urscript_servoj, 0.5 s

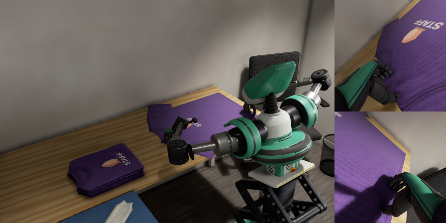R joints -22 112 18 118 61 -39 61, 535 -316 16, 1 1 -100, 100 -1 1, 57, tips 15 10 124, 21 81 125, 4 82 125, -12 80 122, -27 79 109. L joints 97 76 -91 118 54 -57 51, 545 286 16, 1 2 -100, -100 3 -1, 57, tips 15 -11 124, 21 -84 126, 4 -83 125, -12 -80 122, -27 -84 111. Torso joints 145. Base. Camera -885 1182 1209, 74 -44 -50, -53 -85 -4
servoj([-0.3781, 1.9556, 0.3192, 2.0671, 1.0627, -0.6740, 1.0669]) # right
rq_move(105) # right
set_thumb([0.015, 0.010, 0.124]) # right
set_index([0.021, 0.081, 0.125]) # right
set_middle([0.004, 0.082, 0.125]) # right
set_ring([-0.012, 0.080, 0.122]) # right
set_little([-0.027, 0.079, 0.109]) # right
servoj([1.6847, 1.3306, -1.5960, 2.0618, 0.9507, -0.9875, 0.8940]) # left
rq_move(103) # left
set_thumb([0.015, -0.011, 0.124]) # left
set_index([0.021, -0.084, 0.126]) # left
set_middle([0.004, -0.083, 0.125]) # left
set_ring([-0.012, -0.080, 0.122]) # left
set_little([-0.027, -0.084, 0.111]) # left
set_torso([0.145])
set_base([0.000, 0.000, 0.0000])

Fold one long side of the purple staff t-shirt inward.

servoj([-0.3863, 1.9576, 0.3197, 2.0639, 1.0579, -0.6692, 1.0710]) # right
rq_move(170) # right
set_thumb([0.015, 0.017, 0.124]) # right
set_index([0.021, 0.074, 0.125]) # right
set_middle([0.004, 0.074, 0.125]) # right
set_ring([-0.012, 0.070, 0.122]) # right
set_little([-0.028, 0.070, 0.109]) # right
servoj([1.6835, 1.3271, -1.5978, 2.0575, 0.9532, -0.9887, 0.8931]) # left
rq_move(141) # left
set_thumb([0.015, -0.018, 0.124]) # left
set_index([0.021, -0.076, 0.126]) # left
set_middle([0.004, -0.074, 0.125]) # left
set_ring([-0.012, -0.070, 0.122]) # left
set_little([-0.028, -0.090, 0.109]) # left
set_base([0.000, 0.000, -0.0001])
